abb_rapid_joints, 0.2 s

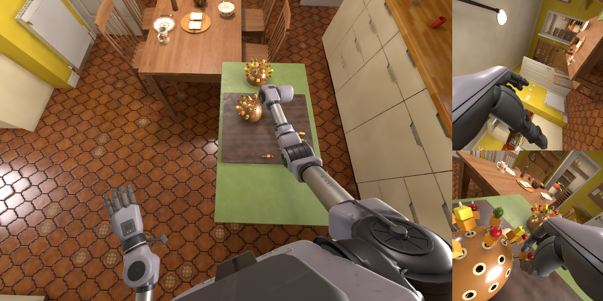R joints 35 14 51 15 -45 -3, 667 -421 83, 8 0 -100, 99 -12 8, 5, tips 12 32 123, 21 59 125, 5 45 63, -12 43 55, -28 40 51. L joints -49 23 130 -83 -24 71, 331 315 261, 68 42 -61, -73 29 -62, 96, tips 15 12 123, 26 -105 124, 5 -106 125, -16 -106 122, -40 -102 103. Torso joints 636. Base. Camera 209 -18 840, 29 -11 -95, -35 -94 0
T_ROB_R: MoveAbsJ [34.7,14.4,50.8,14.7,-45.1,-3.4], vmax, fine, tool0;
T_ROB_R: g_MoveTo 4.7;
T_ROB_R: Set_thumb [12.4,32.3,123.4];
T_ROB_R: Set_index [21.5,59.1,125.5];
T_ROB_R: Set_middle [5.0,44.9,62.8];
T_ROB_R: Set_ring [-11.8,43.1,55.4];
T_ROB_R: Set_little [-27.8,40.5,50.5];
T_ROB_L: MoveAbsJ [-48.6,22.6,130.0,-83.0,-23.9,71.4], vmax, fine, tool0;
T_ROB_L: g_MoveTo 96.0;
T_ROB_L: Set_thumb [15.0,12.0,123.1];
T_ROB_L: Set_index [25.9,-105.4,124.4];
T_ROB_L: Set_middle [5.0,-106.2,125.3];
T_ROB_L: Set_ring [-16.1,-106.3,121.7];
T_ROB_L: Set_little [-39.7,-102.0,103.2];
Set_torso [635.7];
Set_base [0.0,0.0,0.0];

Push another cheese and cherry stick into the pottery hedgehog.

T_ROB_R: MoveAbsJ [34.4,14.7,52.4,14.8,-46.2,-3.2], vmax, fine, tool0;
T_ROB_R: g_MoveTo 8.7;
T_ROB_R: Set_thumb [12.9,28.3,123.4];
T_ROB_R: Set_index [22.0,62.6,125.4];
T_ROB_R: Set_middle [5.0,44.4,64.3];
T_ROB_R: Set_ring [-11.7,42.6,56.9];
T_ROB_R: Set_little [-27.7,40.0,51.5];
T_ROB_L: MoveAbsJ [-48.6,22.5,130.0,-83.0,-23.9,71.4], vmax, fine, tool0;
Set_base [-0.1,-0.3,0.0];
